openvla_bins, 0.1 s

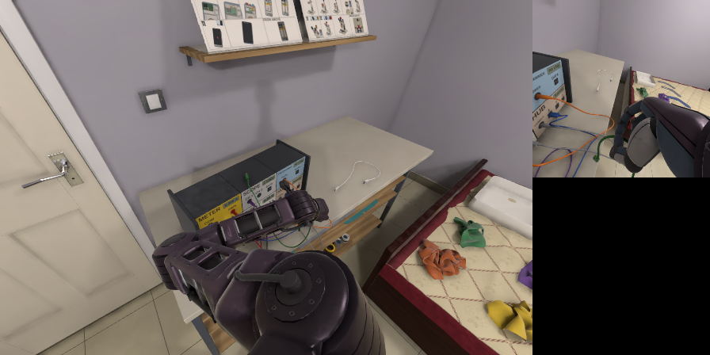R 130 109 671, -16 44 88, 93 -24 29, 0, tips 15 29 90, 18 39 91, 6 37 55, -9 35 48, -18 35 44. Base. Head -66 39. Camera 1501, 0 -78 -63

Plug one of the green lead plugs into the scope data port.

126 110 121 131 122 125 0 128 128 128 128 128 128 128 128 128 128 128 128 128 128 128 128 128 128 128 128
